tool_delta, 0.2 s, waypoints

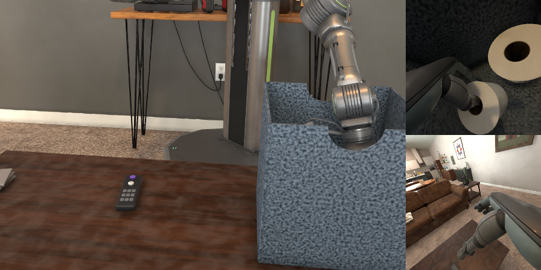R -381 -123 1180, 27 68 -68, -90 -8 -43, 114, tips 18 -13 147, 25 124 148, 5 125 149, -15 125 145, -33 123 122. L 349 490 761, 14 95 27, -13 -26 96, 28, tips 17 -33 148, 24 -80 149, 5 -77 148, -15 -74 145, -33 -77 130. Camera 567, 0 38 93, 100 -1 0

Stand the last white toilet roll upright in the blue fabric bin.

R500500500t500500500m500500500r500500500 L500500499500500500485t501493499i500508498m500501500
